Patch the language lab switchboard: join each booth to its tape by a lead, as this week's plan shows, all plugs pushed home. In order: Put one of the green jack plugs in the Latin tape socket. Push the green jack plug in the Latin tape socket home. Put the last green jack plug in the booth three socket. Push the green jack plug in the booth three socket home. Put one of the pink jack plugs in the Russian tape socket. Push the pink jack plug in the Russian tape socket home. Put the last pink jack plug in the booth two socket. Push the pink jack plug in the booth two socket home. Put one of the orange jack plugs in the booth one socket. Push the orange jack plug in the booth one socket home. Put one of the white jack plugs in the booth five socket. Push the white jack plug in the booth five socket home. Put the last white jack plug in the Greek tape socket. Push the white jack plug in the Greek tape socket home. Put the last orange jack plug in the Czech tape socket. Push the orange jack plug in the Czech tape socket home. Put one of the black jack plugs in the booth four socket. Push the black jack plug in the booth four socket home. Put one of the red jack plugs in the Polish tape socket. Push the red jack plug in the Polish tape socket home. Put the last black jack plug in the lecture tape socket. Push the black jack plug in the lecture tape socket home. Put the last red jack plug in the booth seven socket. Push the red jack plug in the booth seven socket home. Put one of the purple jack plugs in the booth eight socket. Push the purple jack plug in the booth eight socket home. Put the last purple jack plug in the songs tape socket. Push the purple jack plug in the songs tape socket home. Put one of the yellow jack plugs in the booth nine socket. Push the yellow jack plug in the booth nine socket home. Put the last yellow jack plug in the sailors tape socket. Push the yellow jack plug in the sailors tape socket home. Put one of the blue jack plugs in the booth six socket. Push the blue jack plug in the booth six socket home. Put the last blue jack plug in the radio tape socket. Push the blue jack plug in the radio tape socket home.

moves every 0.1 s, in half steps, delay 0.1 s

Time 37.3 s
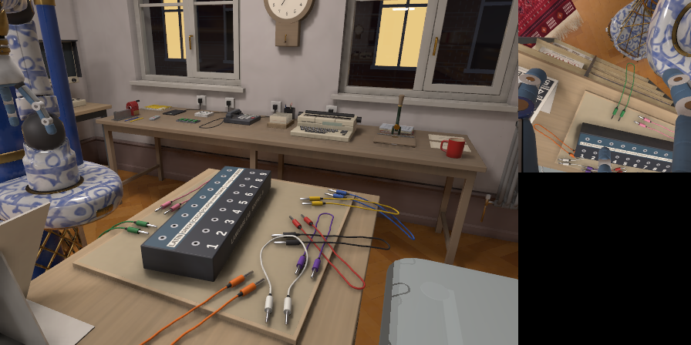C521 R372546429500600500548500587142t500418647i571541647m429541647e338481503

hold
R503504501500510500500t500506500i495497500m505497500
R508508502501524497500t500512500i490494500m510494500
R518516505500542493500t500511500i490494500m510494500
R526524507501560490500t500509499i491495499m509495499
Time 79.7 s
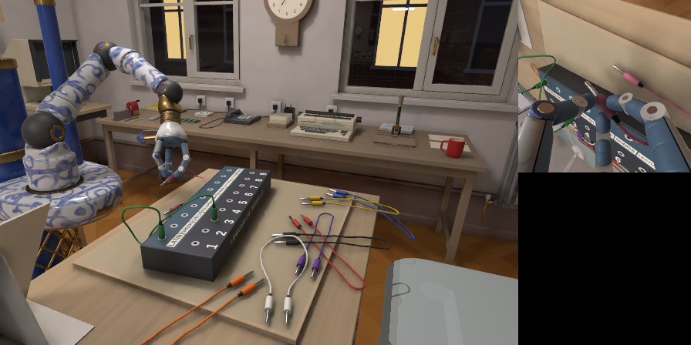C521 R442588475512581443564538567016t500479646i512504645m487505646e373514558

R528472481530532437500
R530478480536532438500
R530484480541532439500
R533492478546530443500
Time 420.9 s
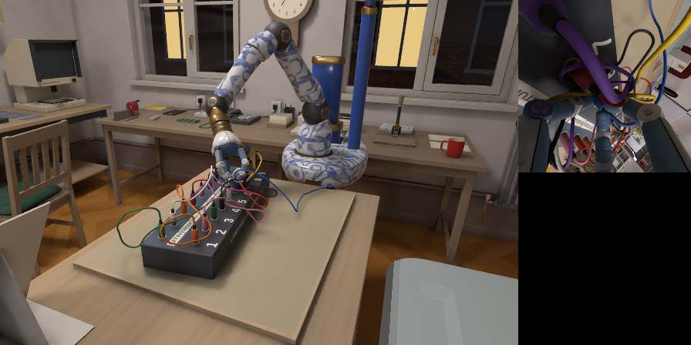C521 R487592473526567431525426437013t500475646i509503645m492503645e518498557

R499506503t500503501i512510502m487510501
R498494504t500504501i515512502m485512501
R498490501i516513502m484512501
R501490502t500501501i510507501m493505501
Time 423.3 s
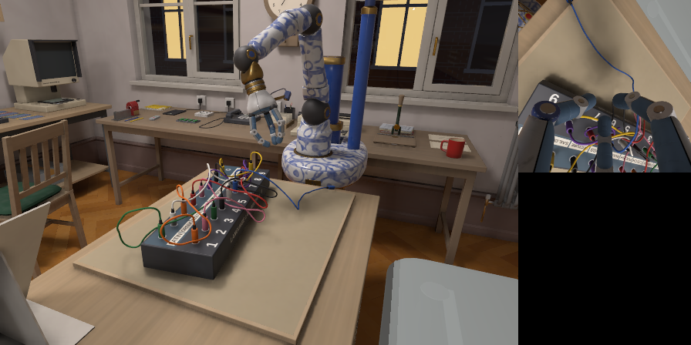C521 R521571498534592479471489405025t500479647i518510647m482510647e547483570

R615516536560538493500
R613518536560536496500
R600528532554532498500
R584542526546528501500
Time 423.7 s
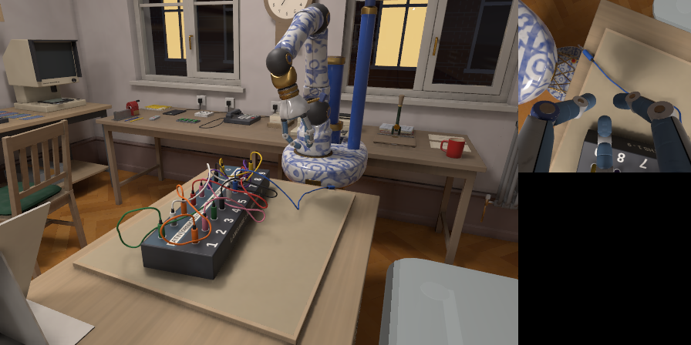C521 R544575506535593509447528420025t500479647i518510647m482510647e551483568

R564560520534520504500
R545576513524514503500
R534584511518512502500
R527584508516510502500
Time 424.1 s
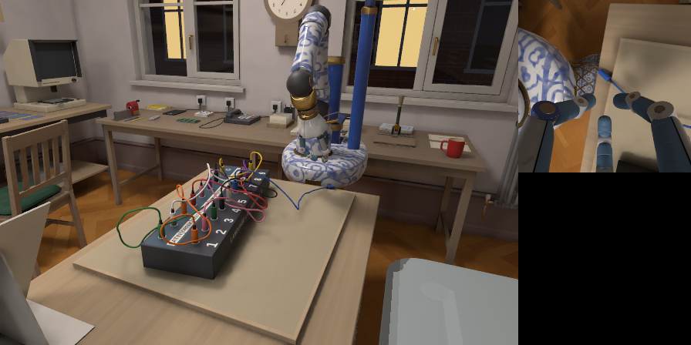C521 R554589510534591523437541433025t500479647i518510647m482510647e551485561

R524578508512508504500
R519570507509506503500
R509550503504504502500
R504530502501502502500
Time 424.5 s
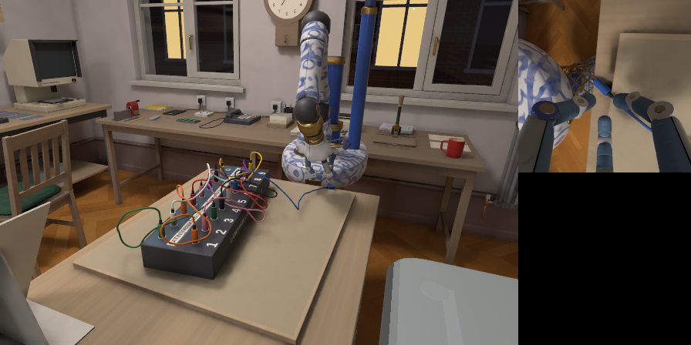C521 R559606511534589530433545441025t500479647i518510647m482510647e548491548

R503514501
hold
hold
hold
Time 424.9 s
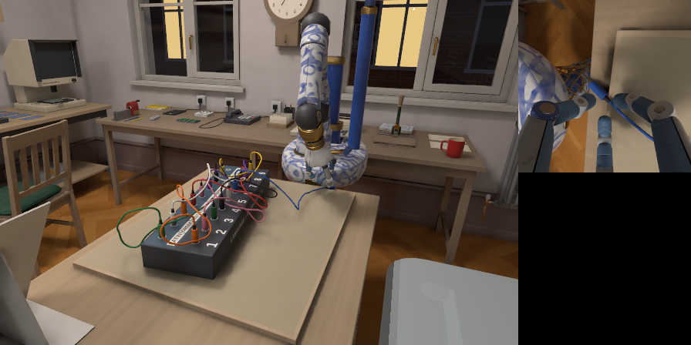C521 R560608511534589530432545441025t500479647i518510647m482510647e548491547

R508502509
R516504516502500499500
R519504518
R520506520501500497500
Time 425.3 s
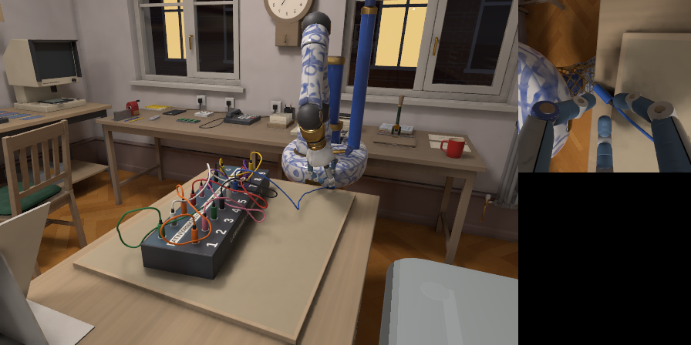C521 R562608514534589530433545442025t500479647i518510647m482510647e548491547

R520506520
R517506518
R511510509502500499500
R504514502
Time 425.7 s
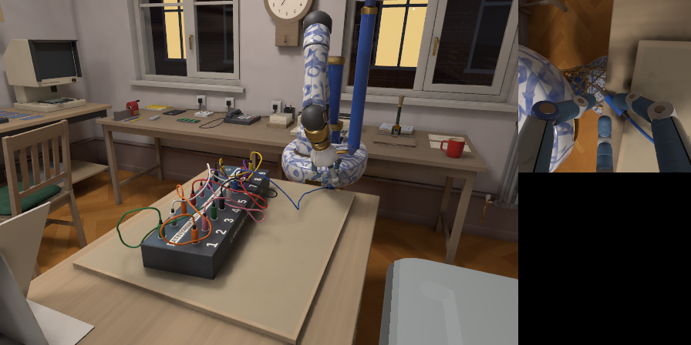C521 R566610518535589530433546442025t500479647i518510647m482510647e549490549

R499518498
R496520498
R496516498
R498512497
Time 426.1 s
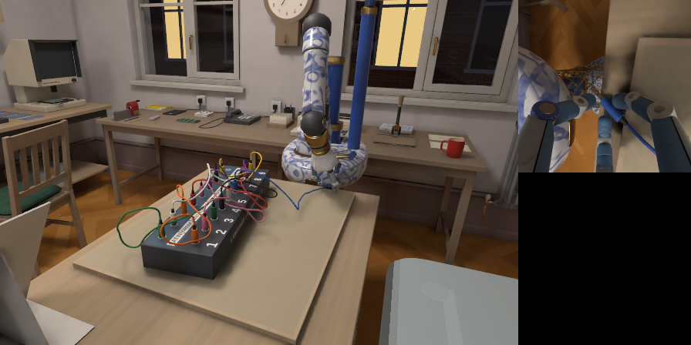C521 R566614517535588531433547442024t500479647i517508646m482510647e549492545

hold
Ri502506503
Ri503507503
Ri504509504
Ri498503502m509495500
Ri489498501m515491494
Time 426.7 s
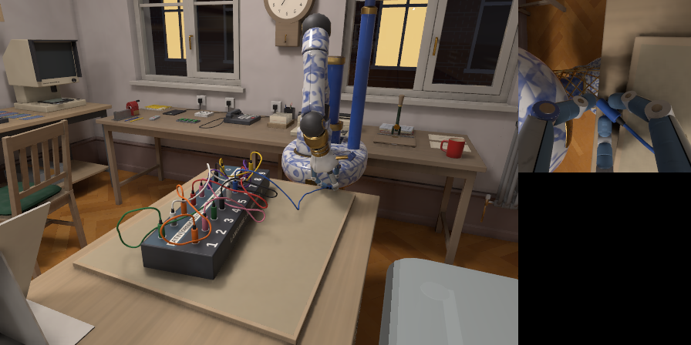C521 R565614517535589530433546442022t500479647i516505645m482510647e548492545

Ri483497495m516491493
R499504503i483499493m518490489
Rm519492488
Ri486501493m520494488
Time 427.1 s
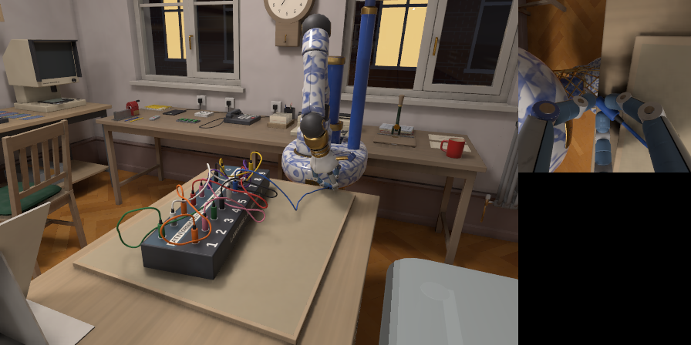C521 R566615517535588530433547442014t500479647i512502646m488503646e548493544

Rm519496489
Ri485500493m517499491
Ri484499493m516500492
hold
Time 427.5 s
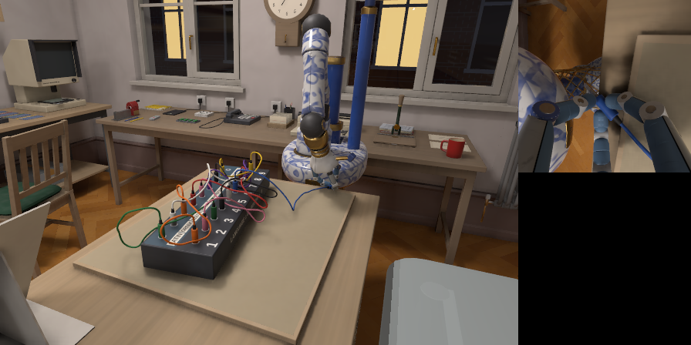C521 R565615517535588531433547442013t500479647i513502646m490500644e548493544

hold
R500492500
R500482500
R497466499497500499500
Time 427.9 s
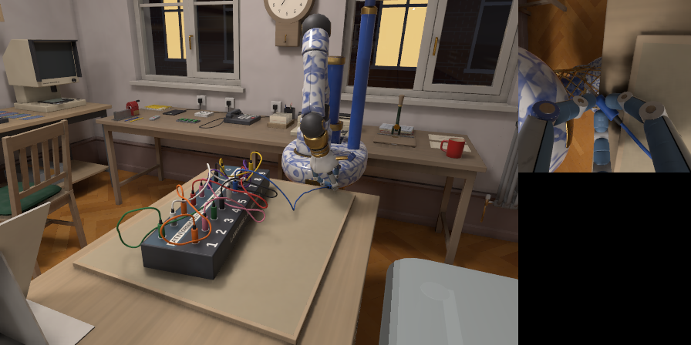C521 R565614517535588531433547442013t500479647i513503646m490501644e548492545

R490450499494498499500
R482436502491494497500
R477430501488492496500
R484454501492494498500
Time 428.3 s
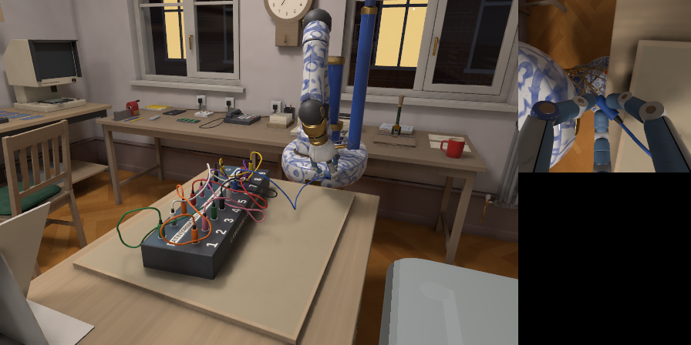C521 R563604517536589527435545439013t500479647i514503646m490501644e550488554

R494484502
hold
hold
hold
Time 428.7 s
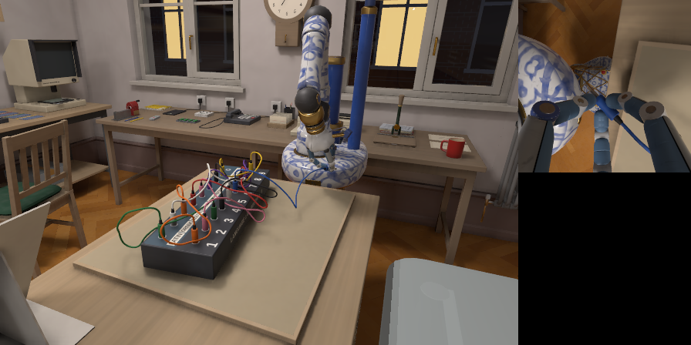C521 R561598517536590525437543435013t500479647i514503646m490501644e551486559

R486462500491494497500
R469426501482490495500
R462410504481488496500
R462412501481488496500
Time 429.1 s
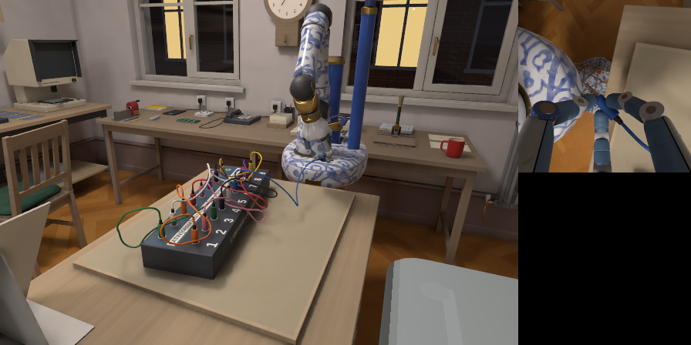C521 R557588517536591519441538429013t500479647i514503646m490501644e553483567

R455418501476486497500
R446426505469480497500
R428440504458474499500
R411456504450470500500
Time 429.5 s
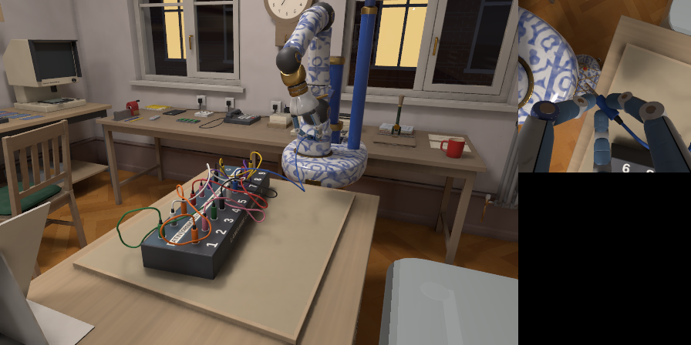C521 R546571517537593503452522415013t500479647i514503646m490501644e557481580

R398464505443466504500
R392470504441464508500
R392478504442466514500
R393486506446468517500
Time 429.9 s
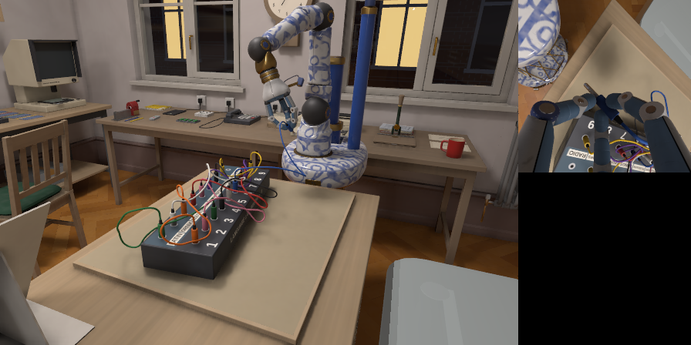C521 R521563517537588469478476405013t500479647i514503646m490501644e557481586

R396492507452472518500
R398498503459478518500
R398504503463482520500
R400506502463482520500
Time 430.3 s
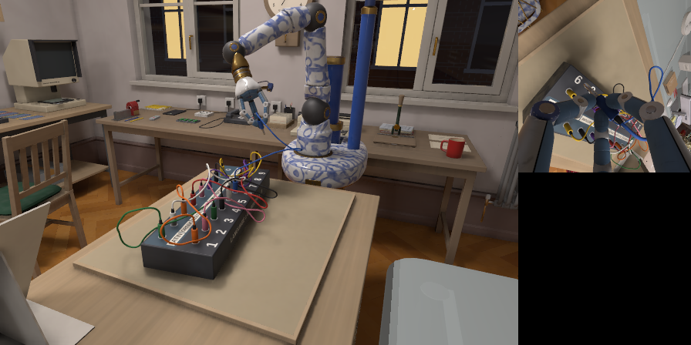C521 R501562518534580450497448415013t500479647i514503646m490501644e550481581

R403506502464484522500
R410512502466486520500
R429528502472488519500
R452546500478492514500
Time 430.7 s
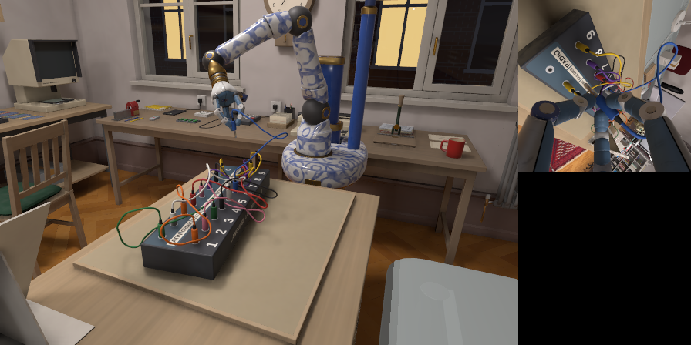C521 R481563518530569434515429432013t500479647i514503646m490501644e537485573

R483564499487496509500
R500576500493498504500
R506574501496498505500
R507566500
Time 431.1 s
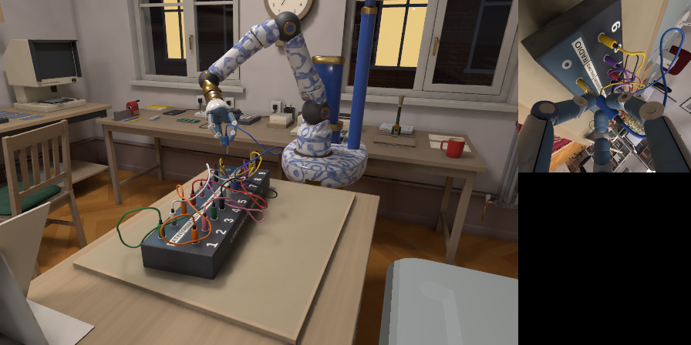C521 R477578518528565429522424439013t500479647i514503646m490501644e526490568

R506544501498500501500
R503524501
R500510500
R502502499501500502500
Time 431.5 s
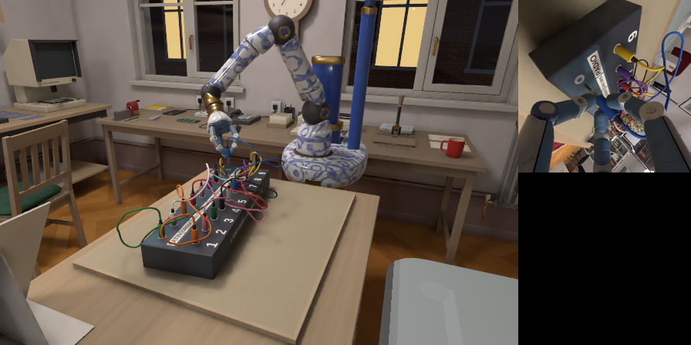C521 R478586518528564428523423440013t500479647i514503646m490501644e521493566

hold
hold
hold
R498508501496500501500
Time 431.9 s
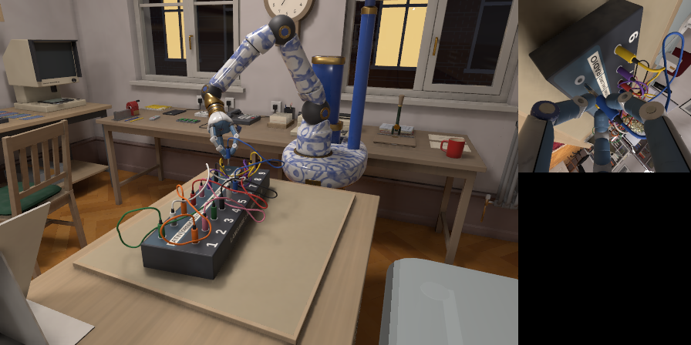C521 R478586518528564429523424440013t500479647i514503646m490501644e522492566

R497516502491500501500
R498516501
R500510500
R500506500
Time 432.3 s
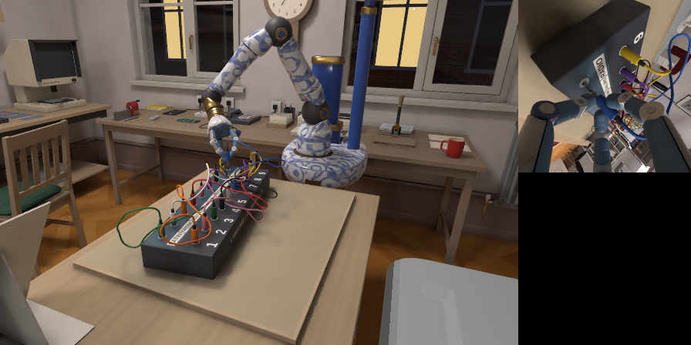C521 R477589518527562426524421443013t500479647i514503646m490501644e519494566

R500506500
R500506500
R501506502
hold
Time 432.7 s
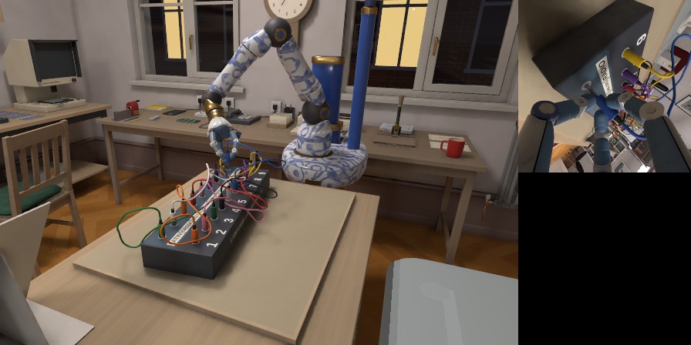C521 R477590518527562426524421443013t500479647i514503646m490501644e518494565

R500500500
hold
hold
R500504500498500501500
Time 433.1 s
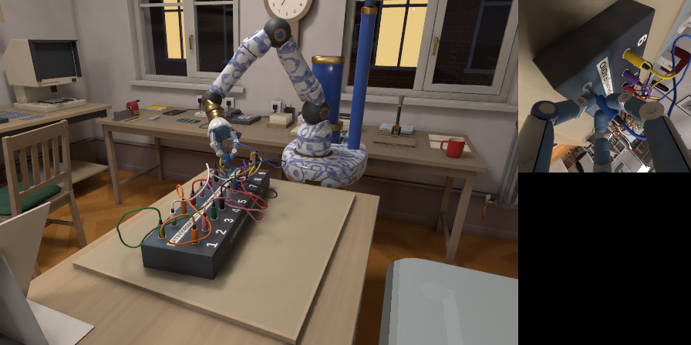C521 R478591518527562426524421443013t500479647i514503646m490501644e518495565

R500508500497500502500
R500510500
R501512502
R501514502
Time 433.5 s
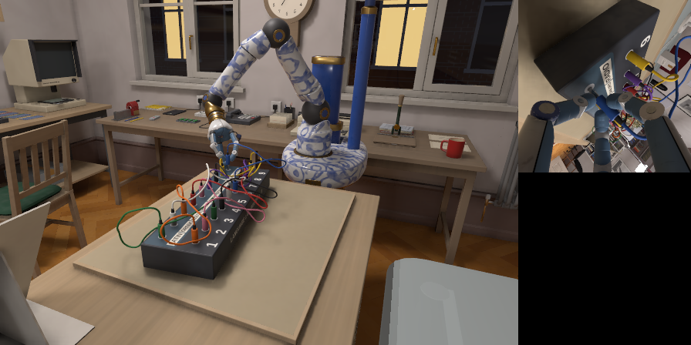C521 R477592518527561425525421444014t500479647i514504647m491502644e517495565

R500516500
hold
hold
hold
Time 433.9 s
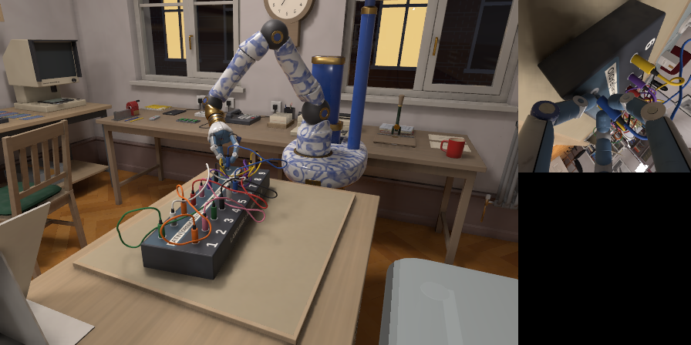C521 R477594518527561425525421444014t500479647i514506647m491503644e516496565

Rt500494500i510506500m491505499
Ri509505499
Rm491505499
Rt500493501i506503500m491505499
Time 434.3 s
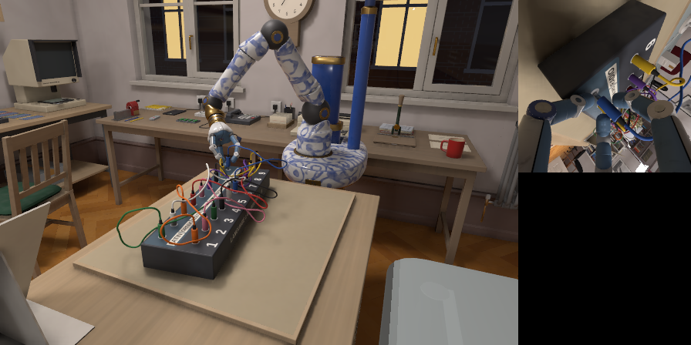C521 R477594518527561425525421444027t500477646i521510646m484507643e516496565

Rt500491501i501500501m493504500
Rt500489501i498499501m496502501
Rt500487502m499501501
R499502503t500486503
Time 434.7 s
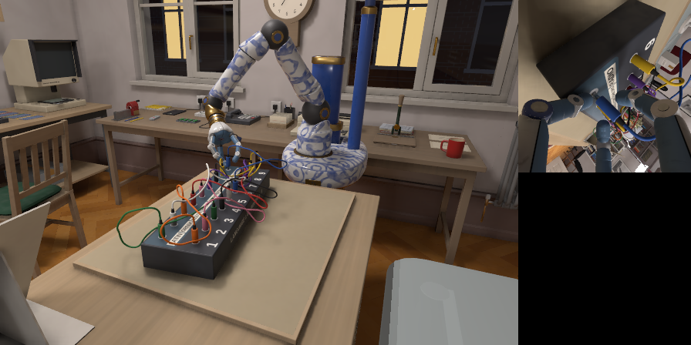C521 R478594518527561425525421444033t500475645i521510647m478511643e516496565

Rt500486504
Rt500486505
Rt500486506
Rt500486506
R498504501503500501500
R500494500507500500500
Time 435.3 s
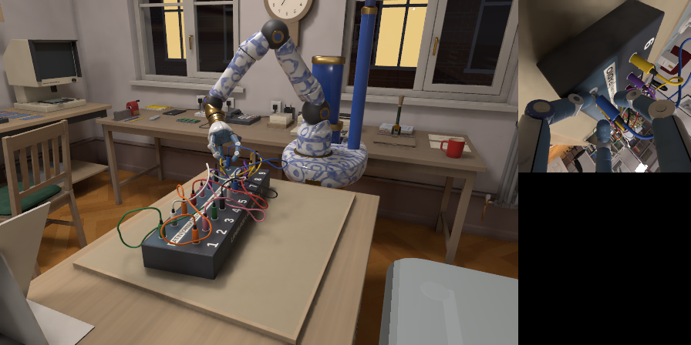C521 R478594518527561425525421444032t500475647i521509647m478511643e516496565

R500480500510502501500t500485502
R501472502512502499500t500488499
R501472502512502499500t500498495
R502482499507502500500t500508496m501500501
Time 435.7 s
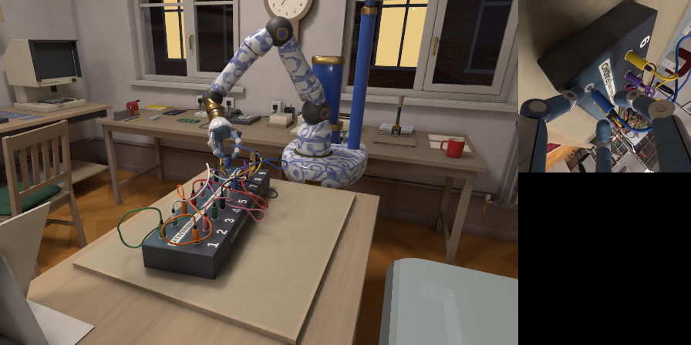C521 R478590518526566429524425439041t500462650i521509647m478511643e520493566

Rt500510499i499501500m501500503
Rt500508501i499502500m502500503
hold
Rt500502500
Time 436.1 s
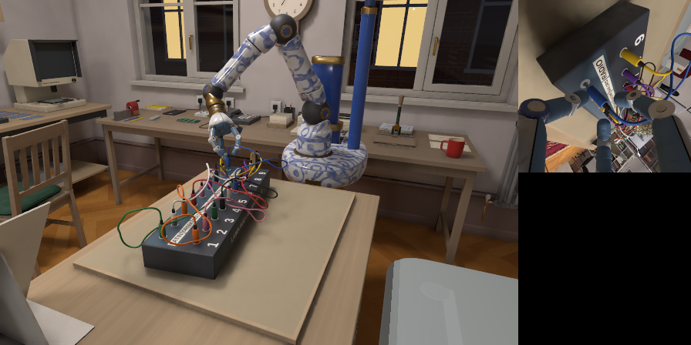C521 R478588518525568431524427436034t500471647i520510647m479511645e523492566

R501500497
R502502496
hold
hold
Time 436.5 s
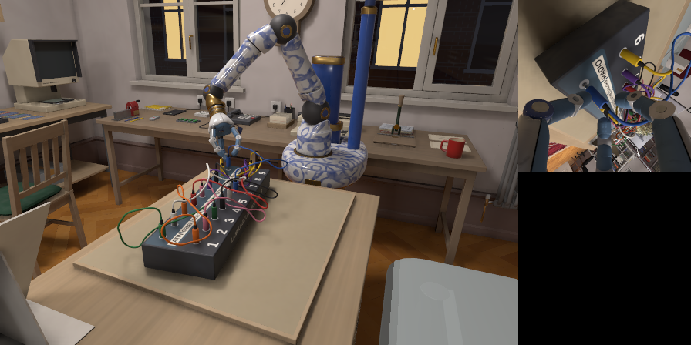C521 R478588518525568431524426436032t500473647i519511647m480511646e523492566

hold
Ri489494499m510495500
hold
Ri488493498m511494499
Ri491495497m510494497
Ri493496498
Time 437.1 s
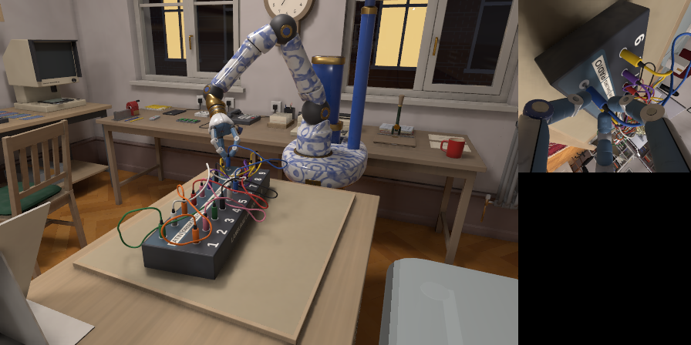C521 R478588518525568431524426436018t500473647i510506646m489506646e523492566

Ri490494496m512494496
Ri485493493m514494495
Ri483493491m515494494
Ri481493488m518494490
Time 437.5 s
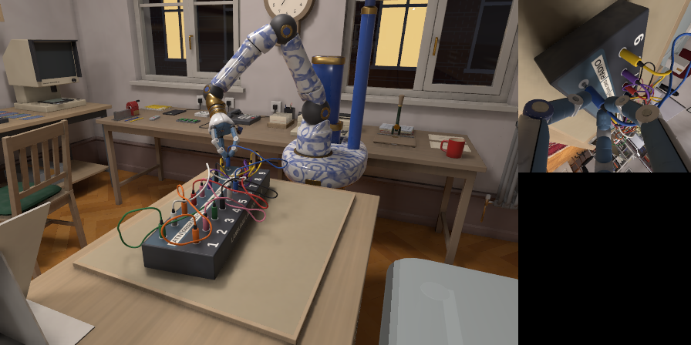C521 R478588518525568431524426437014t500474647i508503647m491503647e523492566

Ri479494487m521494487
Ri479496487m522496487
hold
hold
R500508500
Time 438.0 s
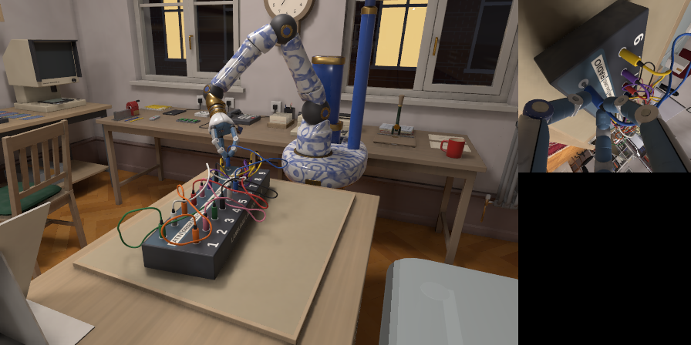C521 R478588518525568431524426437013t500474647i508502646m492503647e523492566

R500514500
R499520498
R501522497
R501524497503500501500i492495496m507494495
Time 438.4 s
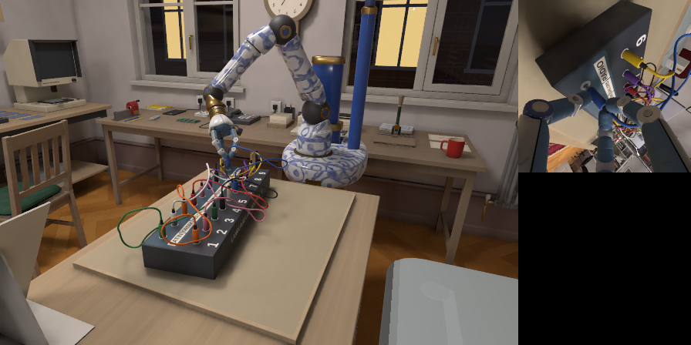C521 R478590518525567431524426437016t500474647i508507647m492507647e522493565

R501526497i489490492m510489491
R501528497i486485489m511486490
R501528494i486484488
R501520497m512490492
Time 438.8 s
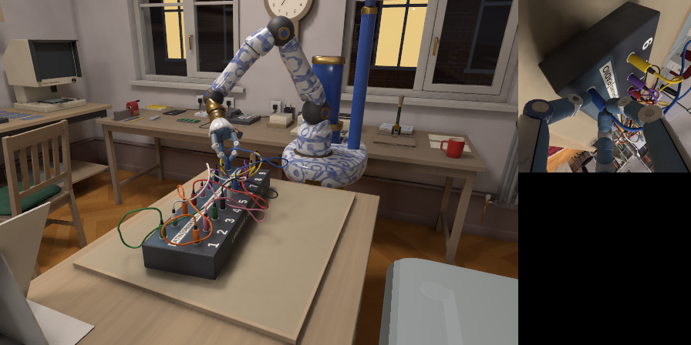C521 R478593517525568431524426437015t500473647i508505645m491505646e521493565

Ri486486490m511489492
R498516501
hold
hold
